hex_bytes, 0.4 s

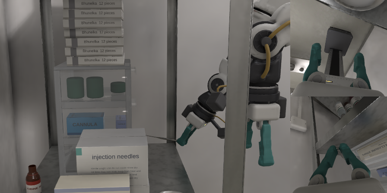R 107 313 927, -52 84 14, -45 -12 -89, 5. L 195 213 571, 0 100 0, -12 0 99, 72. Camera 362, 0 19 98, 100 1 0

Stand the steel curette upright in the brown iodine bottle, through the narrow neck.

6E1A1263F6D975DCE3FFF800800800800800800000
